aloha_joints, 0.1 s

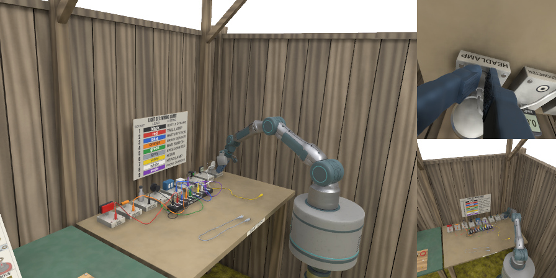R joints 23 60 62 17 38 -29, 779 -276 884, 39 3 -92, 9 99 6, 9. Torso joints 188. Base. Camera -177 1619 1619, 47 -85 -23, -87 -49 5
[0.409, 1.049, 1.088, 0.291, 0.666, -0.509, 0.10, 0.188, 0.000, 0.000, 0.000]

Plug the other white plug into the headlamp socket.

[0.408, 1.069, 1.077, 0.281, 0.670, -0.501, 0.06, 0.188, 0.000, 0.000, 0.000]
